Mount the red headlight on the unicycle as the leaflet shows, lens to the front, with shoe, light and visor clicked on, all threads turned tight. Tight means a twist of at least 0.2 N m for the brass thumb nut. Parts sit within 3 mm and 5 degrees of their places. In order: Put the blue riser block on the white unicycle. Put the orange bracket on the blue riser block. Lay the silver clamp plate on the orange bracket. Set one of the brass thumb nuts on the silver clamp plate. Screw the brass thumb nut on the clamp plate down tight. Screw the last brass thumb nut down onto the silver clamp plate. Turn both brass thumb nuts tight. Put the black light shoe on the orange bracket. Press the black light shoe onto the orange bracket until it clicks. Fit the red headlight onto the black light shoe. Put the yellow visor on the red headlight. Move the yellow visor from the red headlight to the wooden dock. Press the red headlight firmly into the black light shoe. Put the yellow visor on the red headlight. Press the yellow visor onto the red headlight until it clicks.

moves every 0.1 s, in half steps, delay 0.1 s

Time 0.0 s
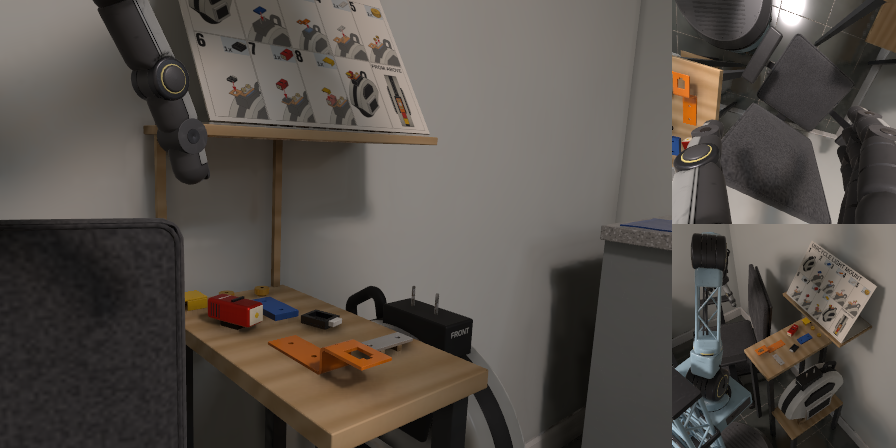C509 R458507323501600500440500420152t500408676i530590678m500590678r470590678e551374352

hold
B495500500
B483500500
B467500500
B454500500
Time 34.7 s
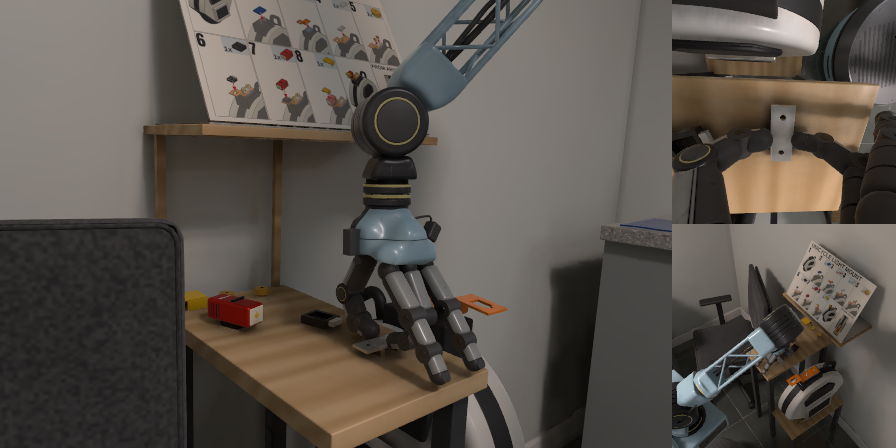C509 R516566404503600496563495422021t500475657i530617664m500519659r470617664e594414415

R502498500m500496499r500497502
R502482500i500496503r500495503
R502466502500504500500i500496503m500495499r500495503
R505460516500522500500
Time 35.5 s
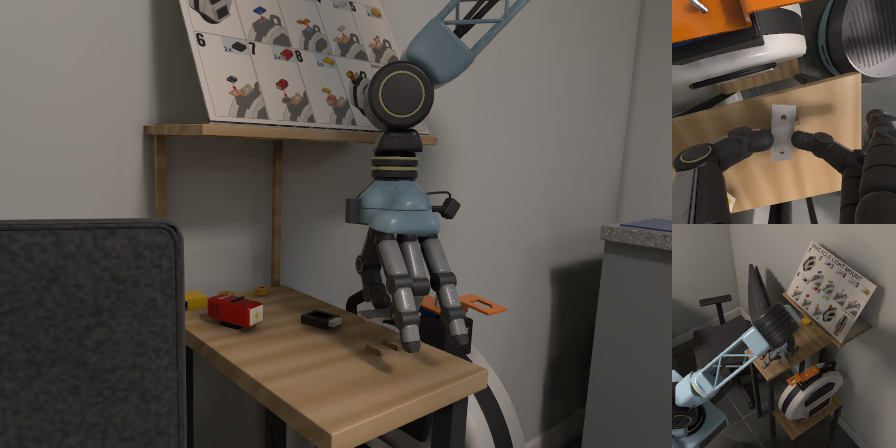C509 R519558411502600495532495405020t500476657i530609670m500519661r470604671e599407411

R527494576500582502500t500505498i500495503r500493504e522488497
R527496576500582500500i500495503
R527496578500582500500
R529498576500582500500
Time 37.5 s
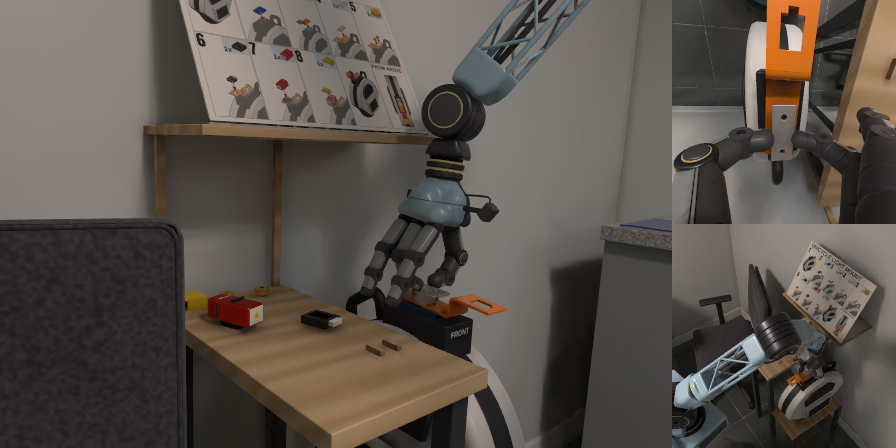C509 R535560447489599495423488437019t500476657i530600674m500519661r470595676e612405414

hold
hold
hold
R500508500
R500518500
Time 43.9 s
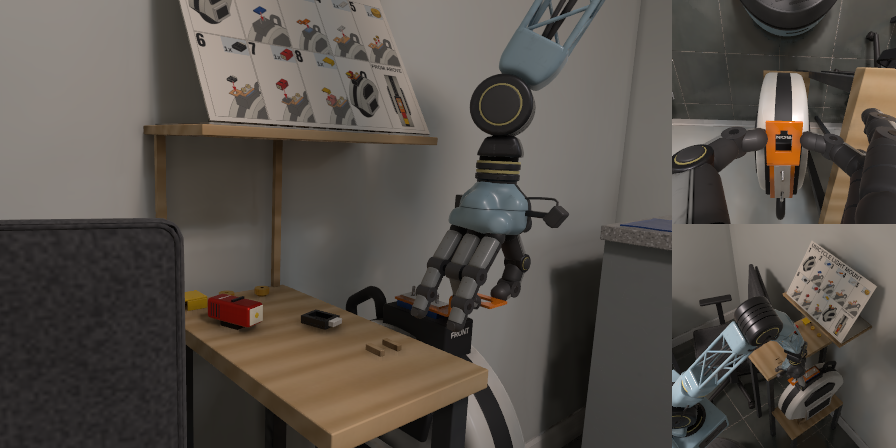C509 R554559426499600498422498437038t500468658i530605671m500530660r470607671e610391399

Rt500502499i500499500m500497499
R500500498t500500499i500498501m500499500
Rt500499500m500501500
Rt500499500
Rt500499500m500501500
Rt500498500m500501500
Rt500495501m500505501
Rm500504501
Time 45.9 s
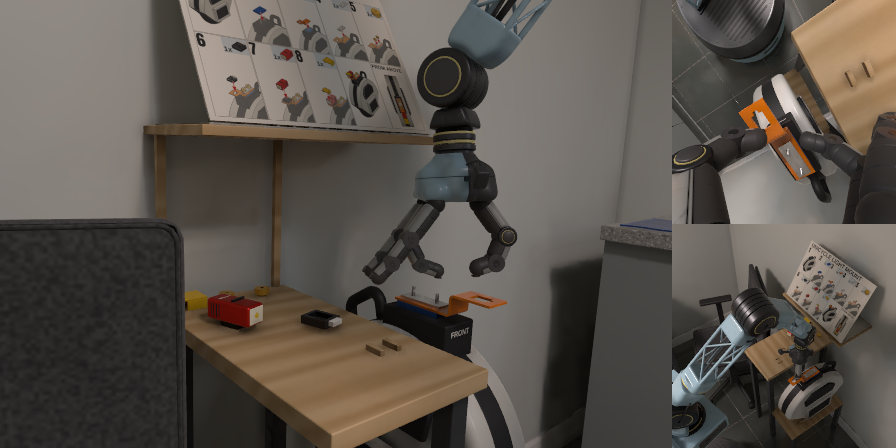C509 R542549428506599488400506498037t500468658i530620661m500529660r470621660e600392396

R435510516491582507500i500503497m500501500r500504496
R433510516491582513500m500501501r500502498
R432512522491580519500m500501501
R428514525492580524500
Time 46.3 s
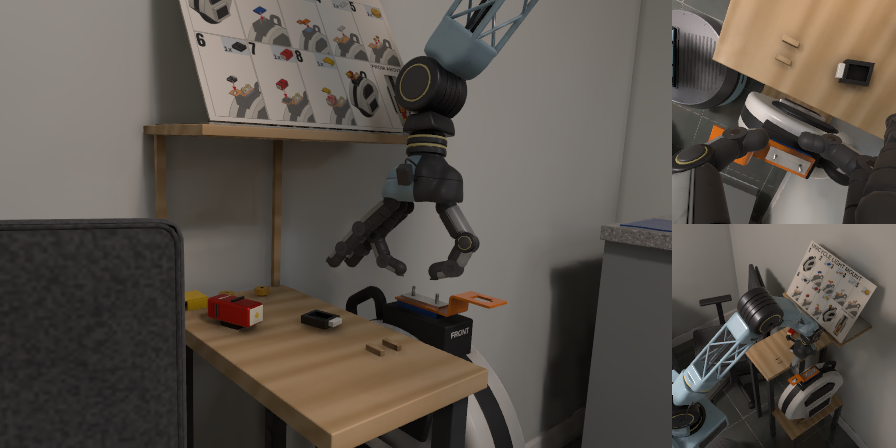C509 R528551431493598481416504554035t500470658i530624657m500528660r470624657e595396399

R420514531494580526500
R416514534496578530500
R411514540498578532500
R411514544498578534500
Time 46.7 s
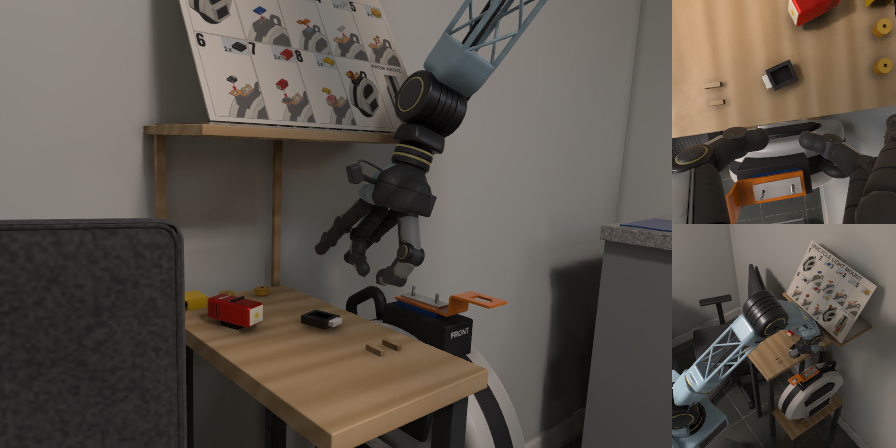C509 R511554437468594488458498591035t500470658i530625657m500528660r470625657e595400403

R407516544500576536500
R405516546504576536500
R409518546504576536500
R409518544506574534500e496582562
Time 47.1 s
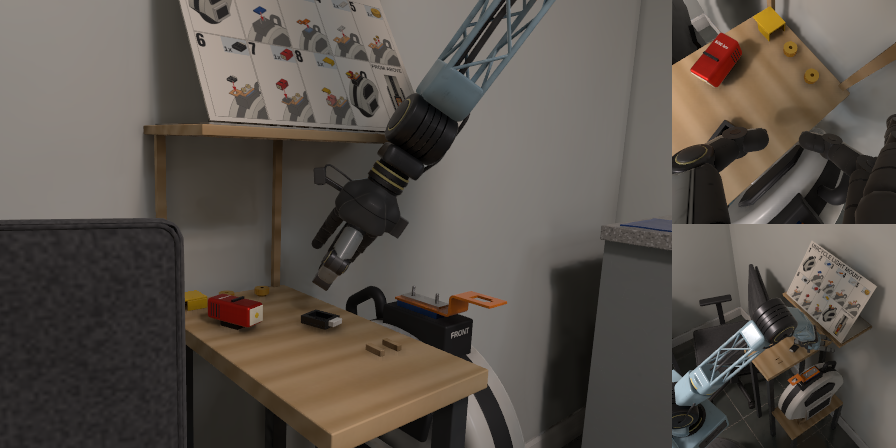C509 R491557447447584511513496599035t500470658i530625657m500528660r470625657e594408411

R425516541506562528500e483576547
R442510528507546520500e476560530
R469506516505528512500e487540521
R487500509504512506500e497520512
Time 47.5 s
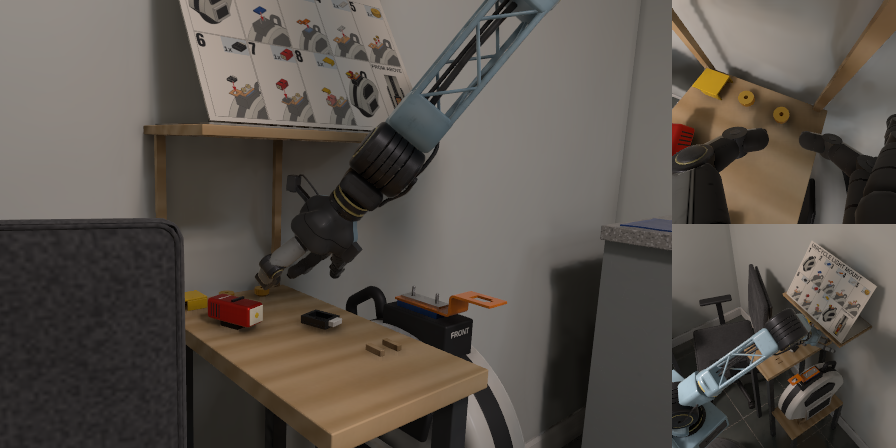C509 R476560456443573537554500584035t500470658i530625657m500528660r470625657e590422419

hold
hold
R490510501
R478520505502500500500
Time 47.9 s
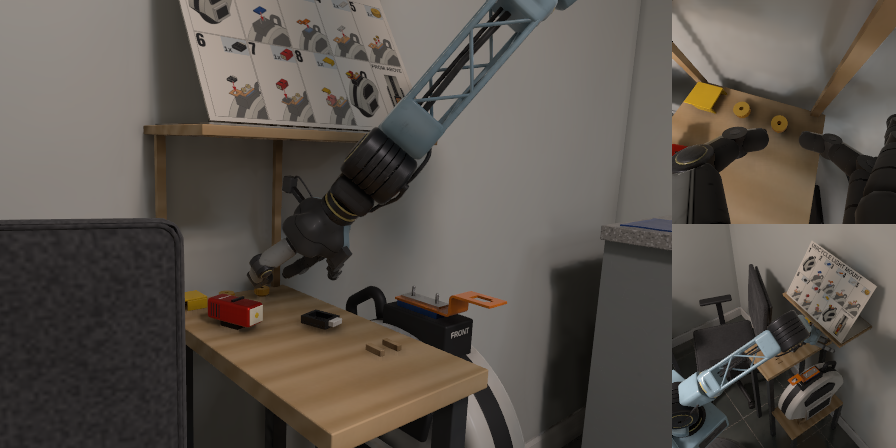C509 R474560457443571541559500581035t500470658i530625657m500528660r470625657e590424420

R474524506
R477522509
R483518511502500502500
R485518509
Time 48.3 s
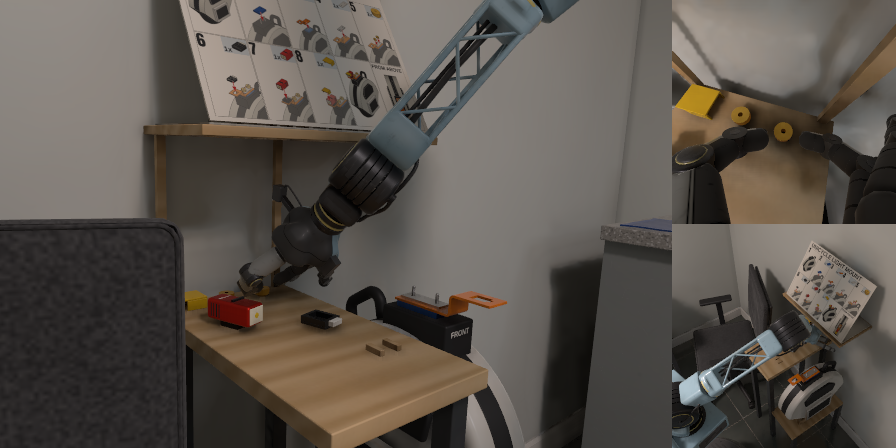C509 R469565458443571542559500581035t500470658i530625657m500528660r470625657e586429421

R490510505
hold
hold
Rt500502500m500498500
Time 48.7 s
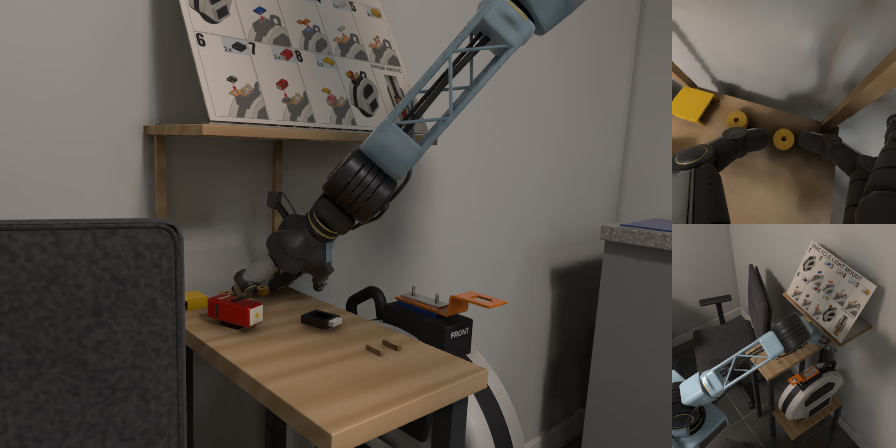C509 R467567460443570542559500581035t500470658i530625657m500528660r470625657e584432422

Rt500505500m500494500
Rt500509500m500491500
Rt500511500m500490500
Rt500500499i500499501m500498499r500499501
Rt500500498i500495504m500496497r500495504
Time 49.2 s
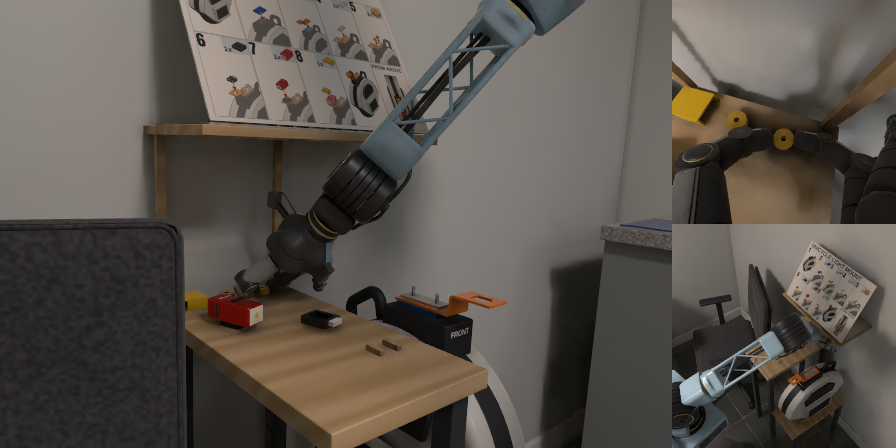C509 R467567460443570542559500581021t500477658i530625657m500521661r470625657e585432422

Rt500502497i500493506m500492494r500493506
Ri500492506m500492496r500492506
Rt500506498i500492506m500492497r500492506
Ri500492506r500492506
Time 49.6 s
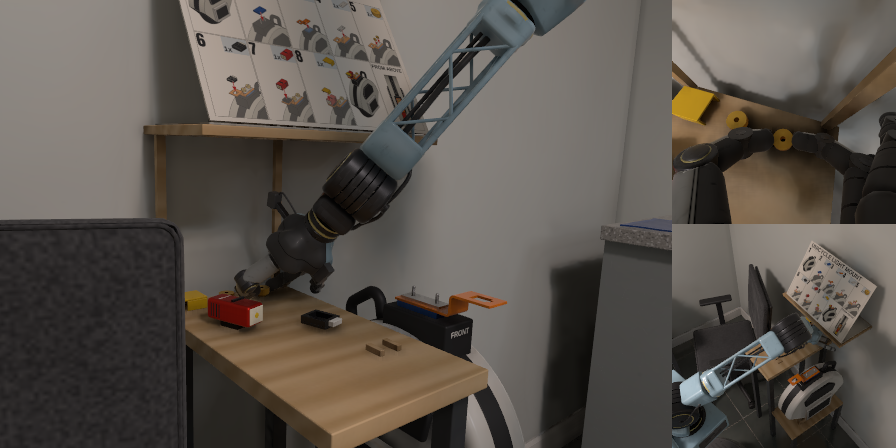C509 R467567460443570542559500581020t500476657i530618662m500519658r470618662e585432422

Ri500492505r500492505
Rt500506498i500492505m500492497r500492505
Ri500492505m500491497r500492505
R502498500i500492505r500492505
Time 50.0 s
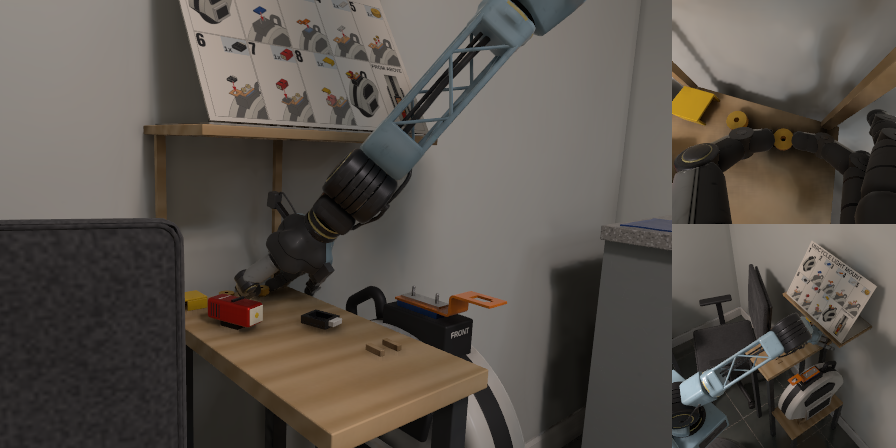C509 R467567460443570542559500581019t500477657i530608669m500519659r470608669e585432422

R506484496i500492504r500492505
R515466491i500492504r500492504
R527454486500502500500
R545454483498504500500
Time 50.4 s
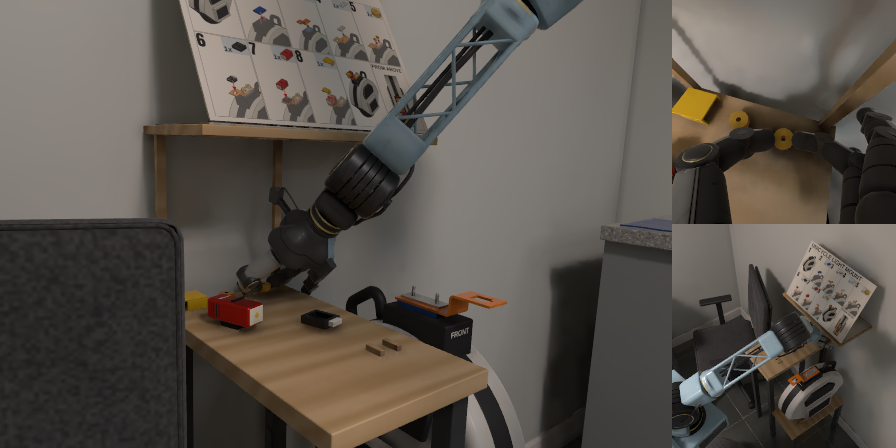C509 R469564459443570542559500581019t500477657i530598674m500519660r470599675e586429421

R572456479498508500500
R594460474498510500500
R606468473498510500500
R612480473498510502500e586464504
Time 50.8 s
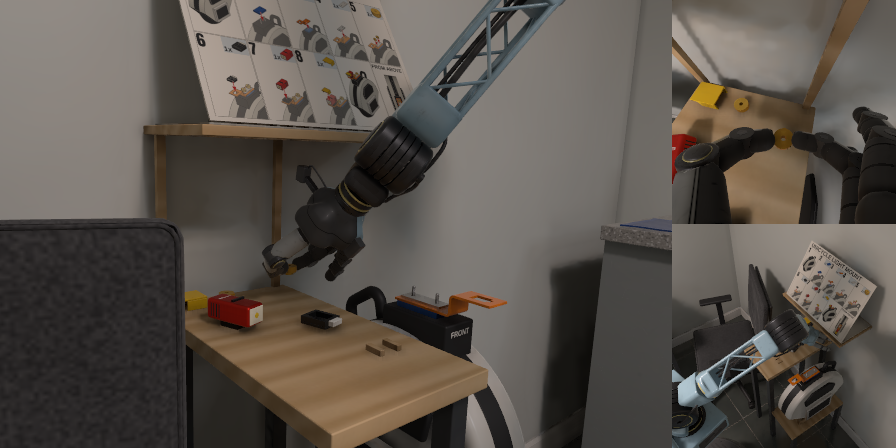C509 R482555454444570544563501578019t500477657i530596676m500519660r470596676e596418418

R614492475498510502500e588478510
R616502478498510502500
R616508478500510502500
R614512477500510502500
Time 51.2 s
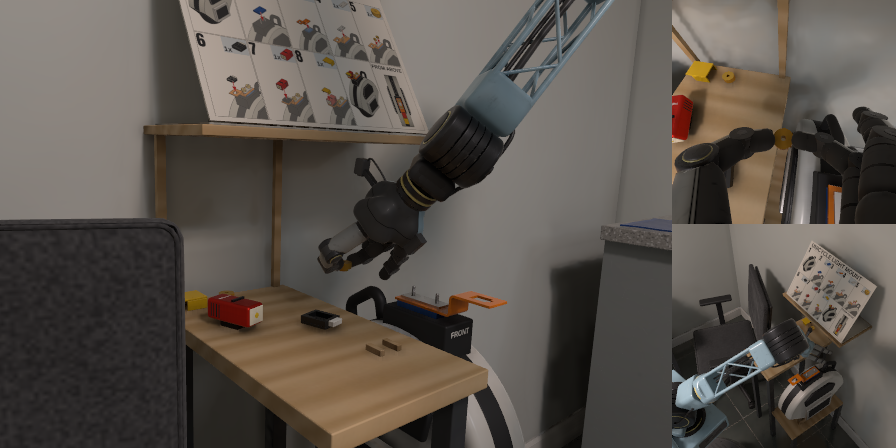C509 R505552449447570547568502573019t500477657i530596676m500519660r470596676e613412419

R612512479498510502500
R602512481498510502500
R579510483500508500500
R555508490500506500500
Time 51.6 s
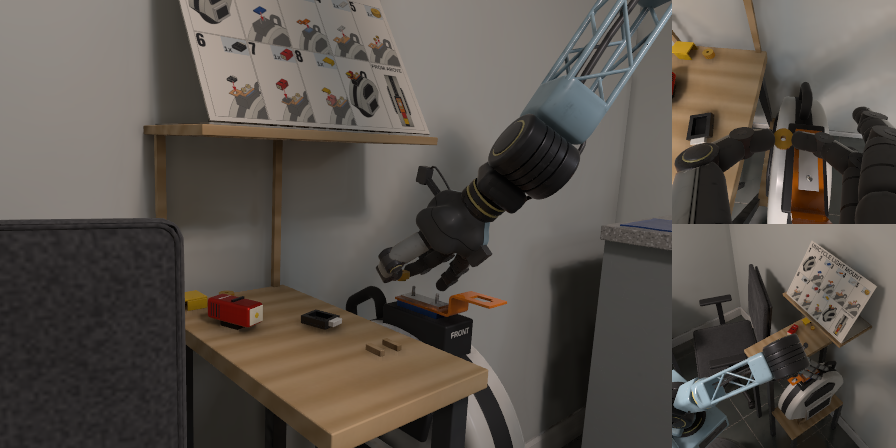C509 R527554444449570551573504568019t500477657i530596676m500519660r470596676e629411421

R526504496
R510502499
hold
hold
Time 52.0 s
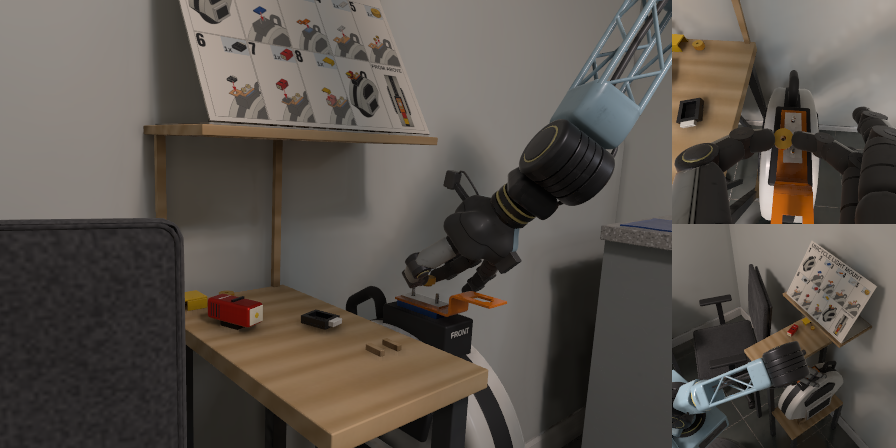C509 R535555443450569552575504566019t500477657i530596676m500519660r470596676e633411421

R514502499
R526506500
R526510500
R514514501
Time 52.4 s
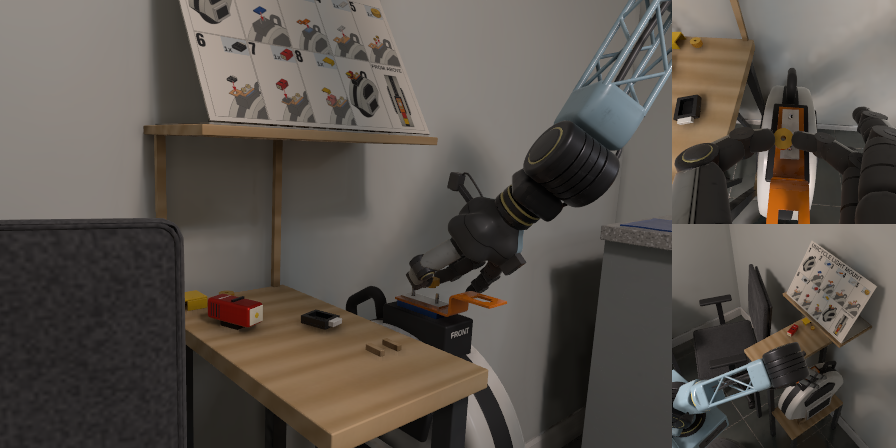C509 R537556443450570552575504566019t500477657i530596676m500519660r470596676e635412421

R504512500
R500510500
R500508500
R500508500
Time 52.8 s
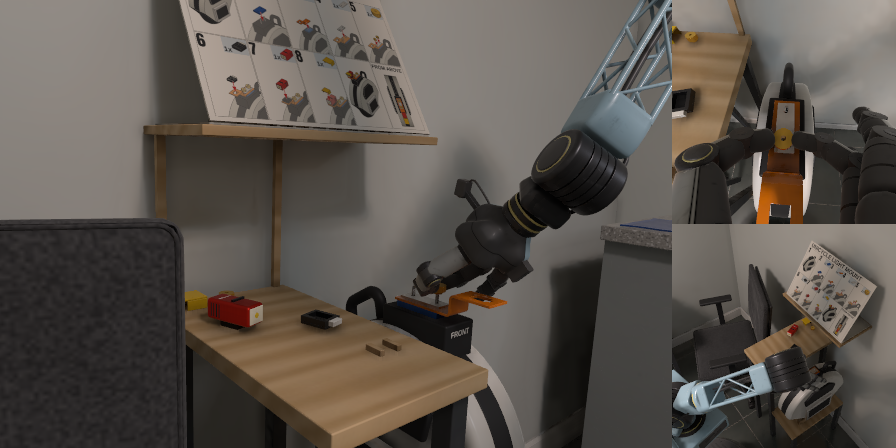C509 R539558443450570552575504566019t500477657i530596676m500519660r470596676e637414423

R500508500
Re504510506
hold
hold
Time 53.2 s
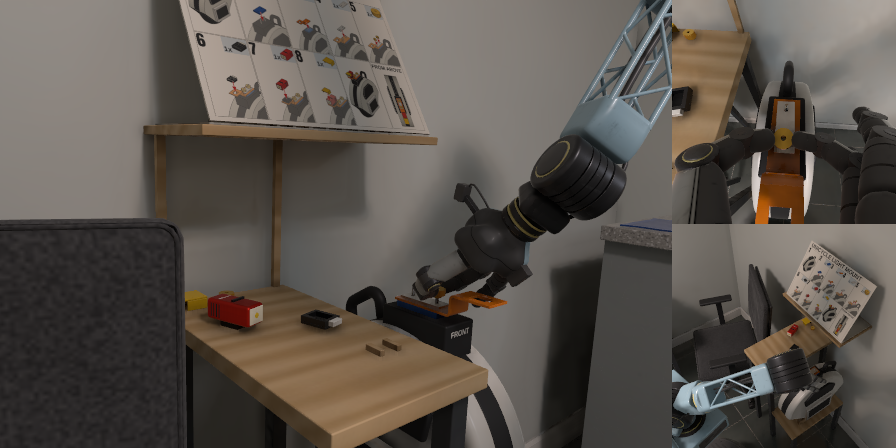C509 R539560443450570552575504566019t500477657i530596676m500519660r470596676e637416424

hold
hold
R500502498
R500506498
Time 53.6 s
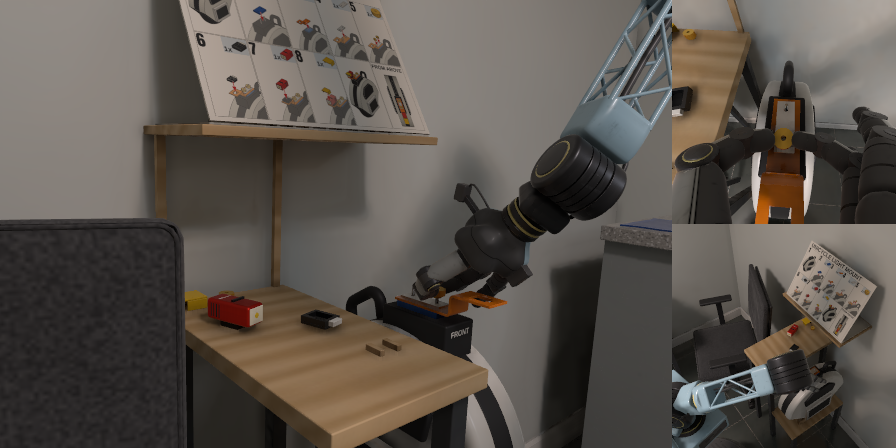C509 R539560443450570552575504566019t500477658i530596676m500519660r470596676e637416424

R500510498
R500510500
hold
hold
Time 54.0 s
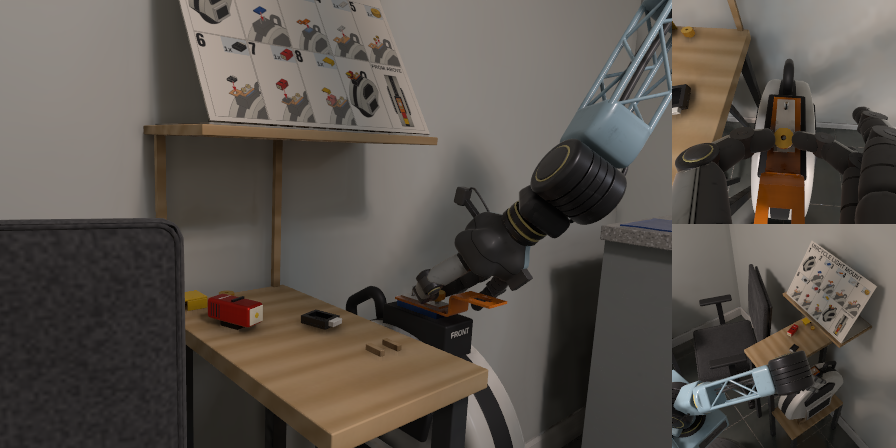C509 R539561443450569552575504566018t500478657i530596676m500520660r470596676e637417425

Ri500499500m500492497r500499500
Rt500501500m500497499
Rt500499500i500501500m500501500r500501500
Ri500501500r500501500
Rt500499500
Rt500498500m500500499
Rt500496500m500503500
Rt500492501i500509495m500508500r500509495
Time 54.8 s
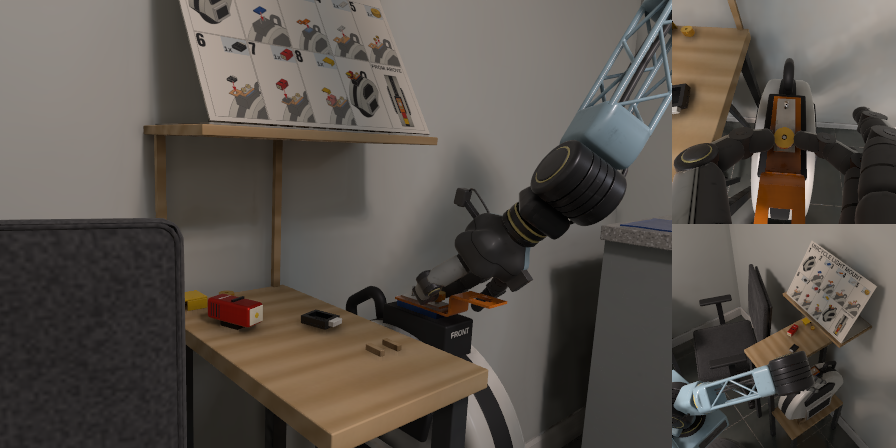C509 R539561443450570552575504566022t500476657i530596676m500522660r470596676e637418425

Ri500517490m500508500r500517490
R500500500t500496501i500519488m500504500r500522486
Ri500518488r500518488
Ri500513491r500512491
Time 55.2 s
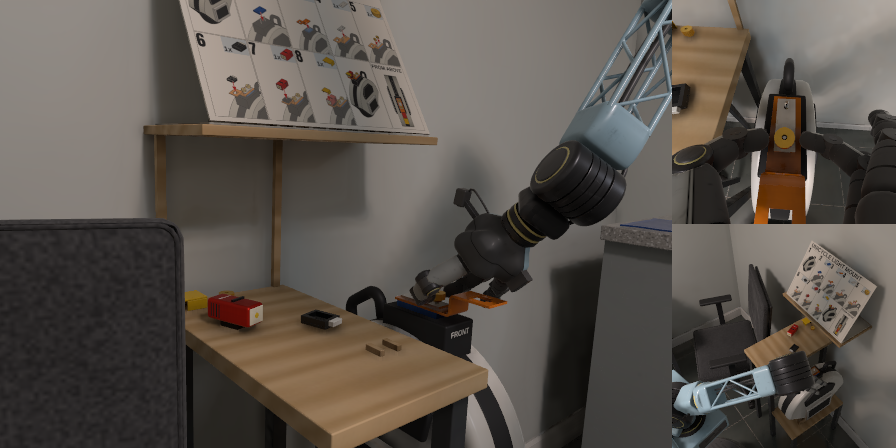C509 R539561443450570552575504566036t500470658i530613666m500529660r470615665e637418425

R500498498r500506495
R504482494i500503497
R511466491498500500500t500498500m500501500r500503497
R512464495484500497500t500495500i500503497m500505500e527446460
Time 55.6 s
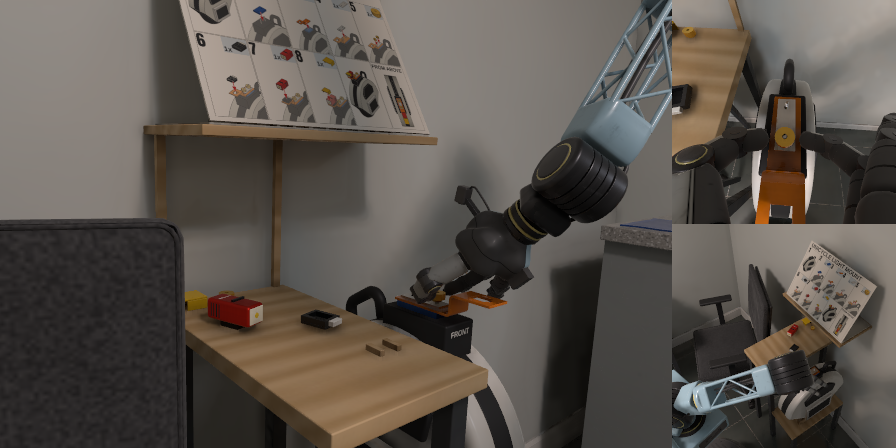C509 R540559442450570552575504566036t500469658i530622660m500529660r470622660e637417424

R508474501466500492500t500492503i500505496m500508503e519436449
R506484506466500492500t500490509m500510509r500504496e497436448
R502490502476498492500t500490512i500502498m500511513e477450458
R502496502487498491500t500488514m500507512e468464468
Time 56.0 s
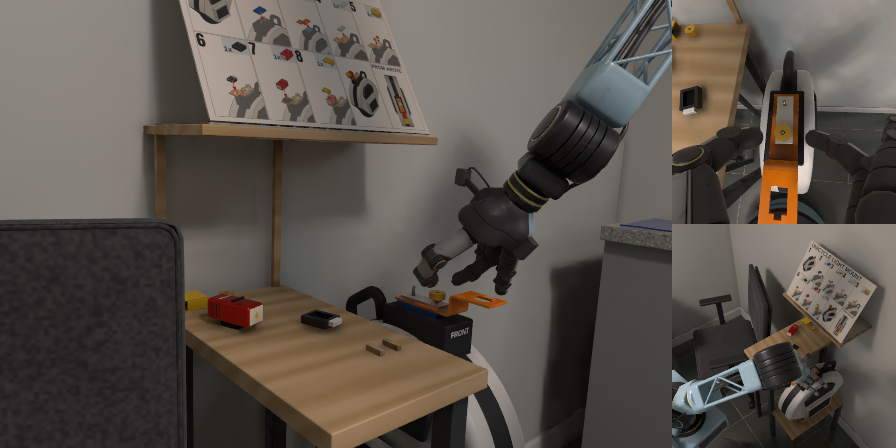C509 R542555442454580539575513564055t500460664i530625657m500539667r470622659e640405415

R502496504491500491500m500507509
R502498502491500491500
R500496502491498491500m500502502
R500496504490498493500
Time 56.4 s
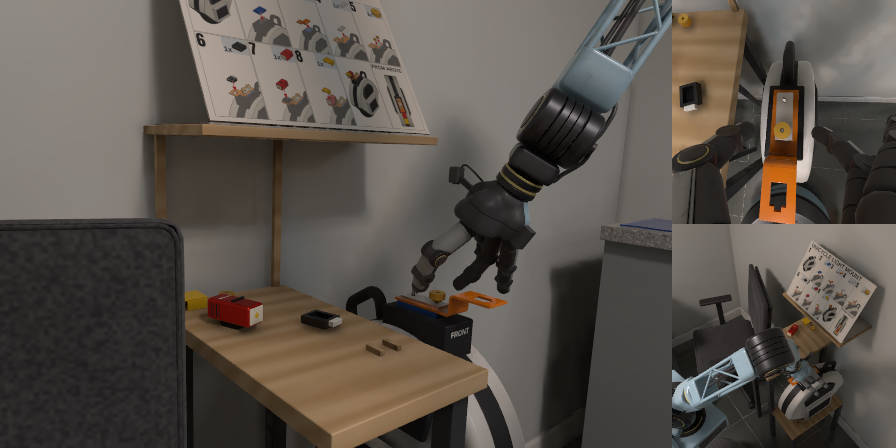C509 R542555442458585532576513564075t500450676i530625657m500548678r470622659e633398410

R502498502491500491500
R504498502493500491500t500501500
R498496502493500491500
R500496502491498491500
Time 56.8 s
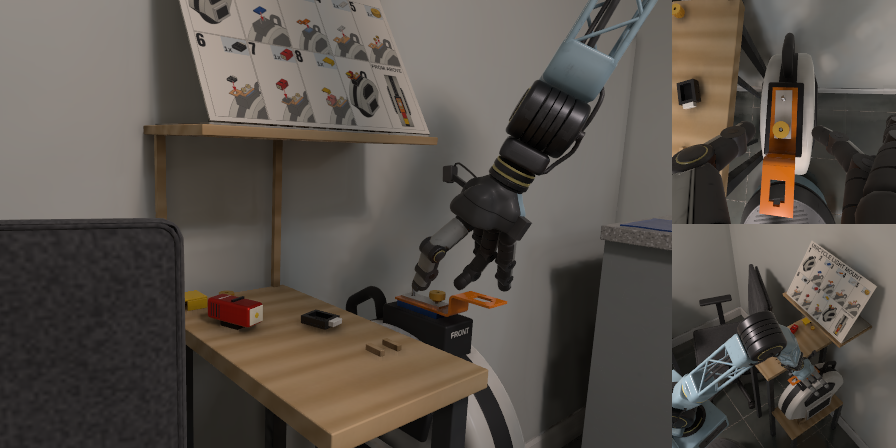C509 R542554442462589526576513564075t500450676i530625657m500548678r470622659e624393403

R500498502491498491500
R500498502493500491500
R502496504492500493500
R500498504495500492500
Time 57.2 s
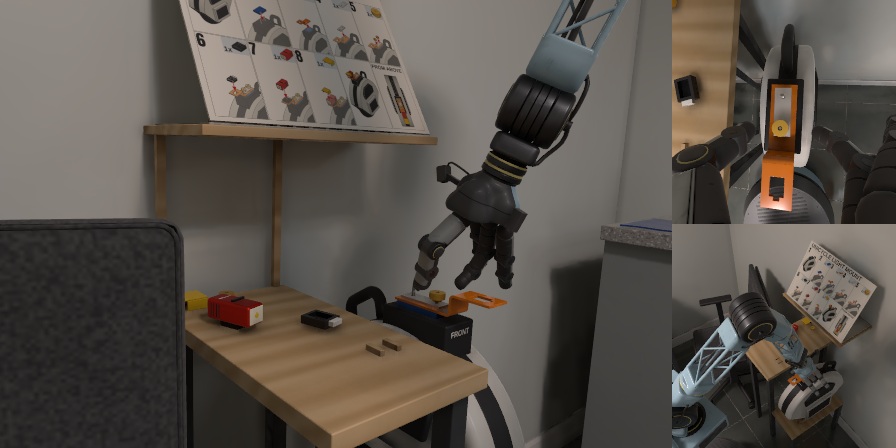C509 R543554443467592520576514563074t500450676i530625657m500548678r470622659e610388395

R502500502497500490500
R500500502497500488500
R502500504497500488500
R502502504497500488500
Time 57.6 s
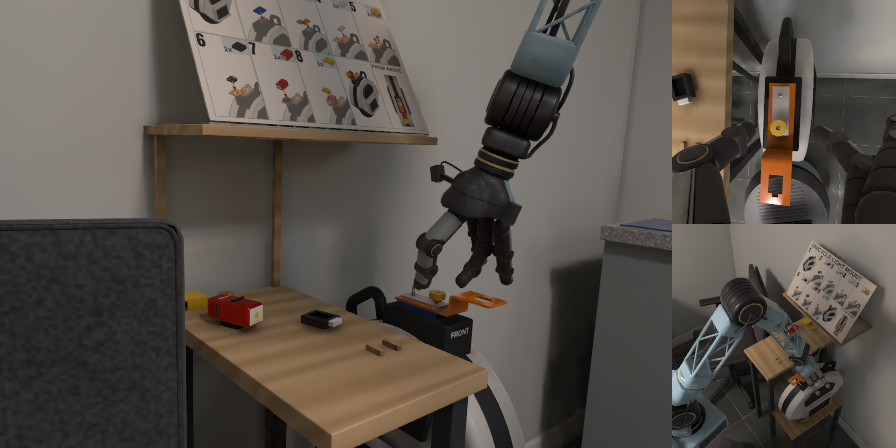C509 R543553444472595517577511563074t500450676i530625657m500548678r470622659e596387386

R502502502499500488500e450504471
R502500502499500490500
R502502502497500490500
R502502504497498488500
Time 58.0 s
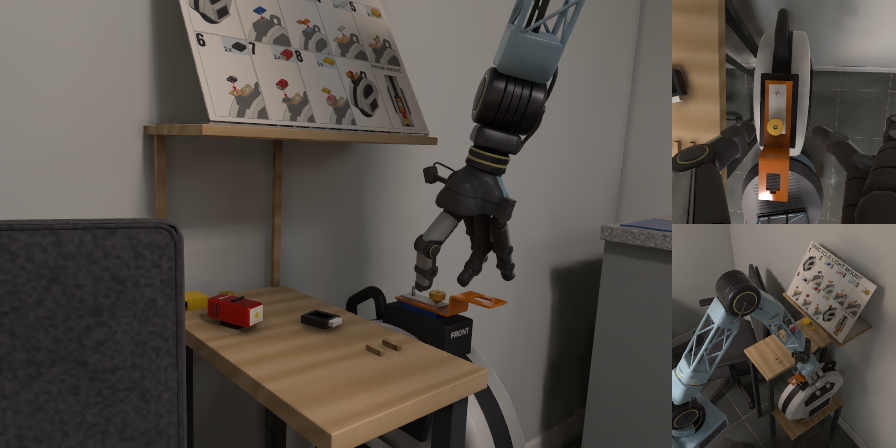C509 R544554444479597515578507563074t500450676i530625657m500548678r470622659e586387380

R500502504497498488500
R502502502497500490500
R502502502497500490500e471510486
R502508502499500490500
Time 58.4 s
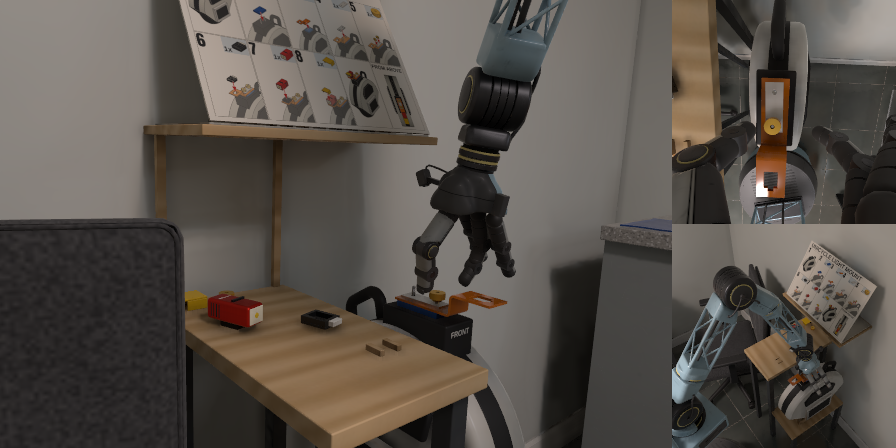C509 R544554445487598513578502563074t500450676i530625657m500548678r470622659e577389376

R502520502
R500524500
hold
hold
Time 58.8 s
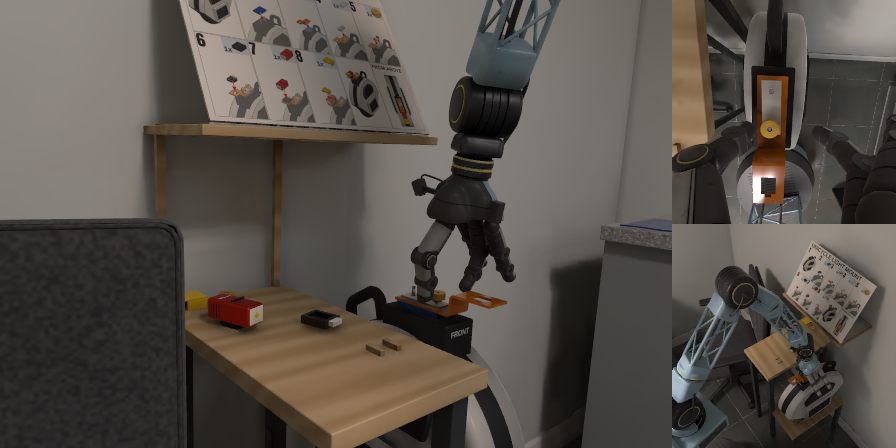C509 R545558445490599512577500563074t500450676i530625657m500548678r470622659e573392376

hold
hold
R508500507
R513500515
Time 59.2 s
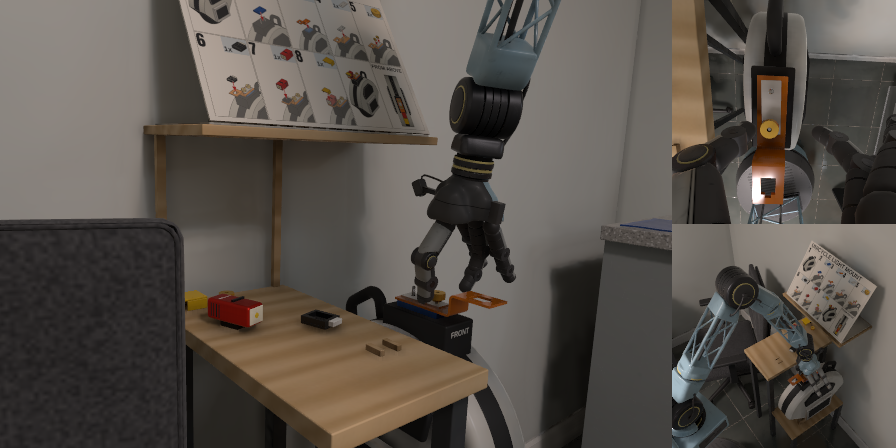C509 R545558445490599512577500563074t500450676i530625657m500548678r470622659e573392376

R506500524
R496500532
R500500536
R512500535t500504500
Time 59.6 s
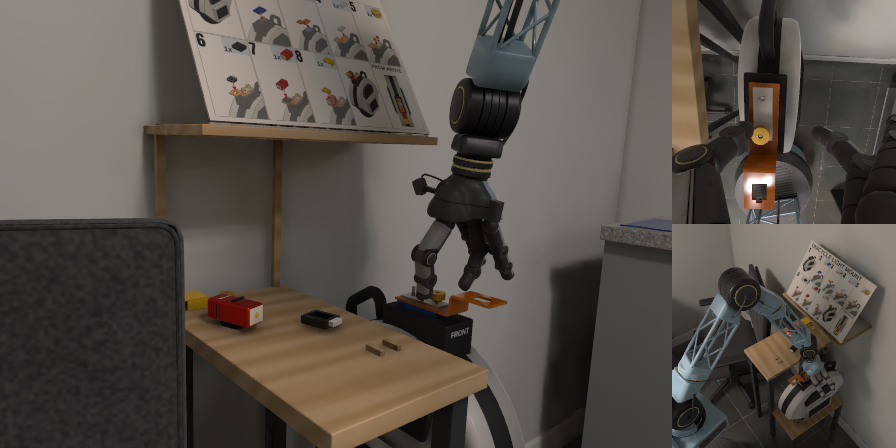C509 R545558450490599512577500563077t500447676i530625657m500548678r470622659e573393379

R526500526
R535500516t500506500
R542502501t500508499
R545504483t500510499
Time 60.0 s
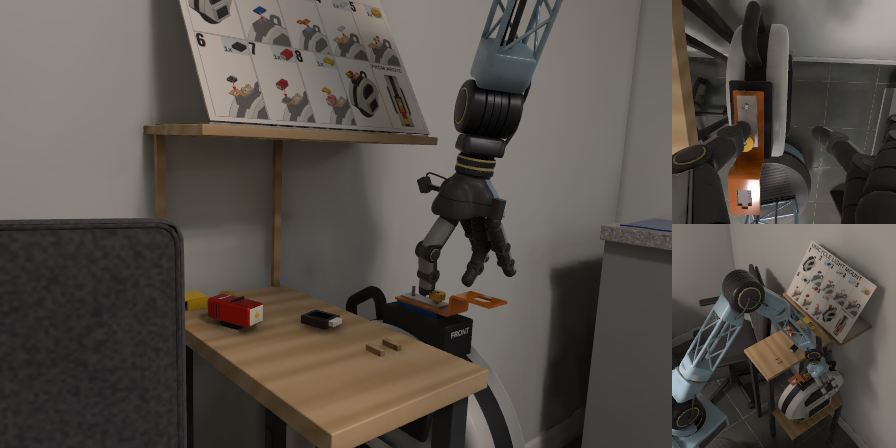C509 R549557455490599513578500562079t500445676i530625657m500548678r470622659e575394382

R536506464t500507499
R523506453
R501502460t500498501
R486500463t500496501
